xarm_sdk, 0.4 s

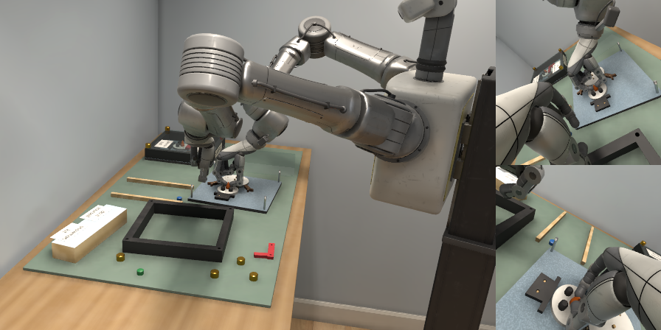R 561 5 35, -3 13 -99, 97 24 1, 0, tips 18 39 122, 19 61 124, 7 47 71, -11 45 62. L 540 175 120, 0 0 -100, -47 88 0, 13, tips 16 -30 122, 18 -72 123, 7 -47 80, -11 -43 71. Base. Camera -131 1250 635, 42 -84 -35, -88 -47 6
right.set_servo_cartesian([561.0, 5.4, 35.4, 179.6, -7.6, 104.2])
right.set_gripper_position(0)
right.move_thumb(17.8, 39.2, 122.2)
right.move_index(19.1, 61.3, 123.7)
right.move_middle(7.4, 47.3, 71.1)
right.move_ring(-10.6, 44.7, 62.4)
left.set_servo_cartesian([539.6, 175.2, 119.7, 180.0, 0.3, -151.6])
left.set_gripper_position(106)
left.move_thumb(16.3, -30.2, 122.2)
left.move_index(17.8, -71.9, 123.3)
left.move_middle(6.8, -46.8, 79.8)
left.move_ring(-10.8, -43.4, 71.4)
base.move(0.0, 0.0, 0.0)

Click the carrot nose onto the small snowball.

right.set_servo_cartesian([560.6, 5.0, 21.3, 180.1, -7.7, 104.2])
right.set_gripper_position(2)
right.move_thumb(22.3, 72.7, 104.2)
right.move_index(26.3, 31.1, 100.8)
right.move_middle(7.4, 47.8, 68.1)
right.move_ring(-10.6, 46.3, 60.5)
left.set_servo_cartesian([540.3, 175.0, 119.2, 180.0, 0.2, -151.6])
left.set_gripper_position(108)
left.move_thumb(15.9, -29.4, 122.1)
left.move_index(17.3, -71.2, 124.0)
left.move_middle(6.7, -46.9, 79.0)
left.move_ring(-10.7, -43.4, 71.5)
